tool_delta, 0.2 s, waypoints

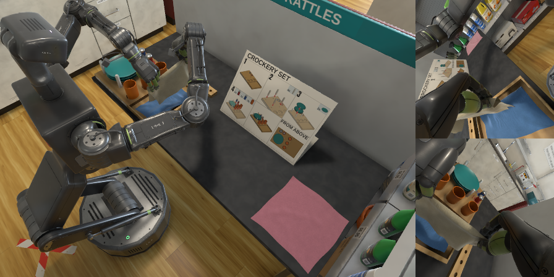R -102 742 932, 16 97 15, -69 0 72, 0, tips 15 35 125, 25 50 126, 6 49 126, -10 43 56, -22 41 51. L -235 787 810, 15 98 15, -70 0 71, 0, tips 14 -39 126, 25 -52 126, 6 -52 127, -10 -43 56, -22 -42 51. Base. Camera 1753, 0 82 57, 100 0 0

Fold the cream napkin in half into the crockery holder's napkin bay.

R490500487501491500500t501515495i497492497m500493496r500500500l500500500 L488500507500489500500t502483495i497509497m499508496r500500500l500500500 B500500500
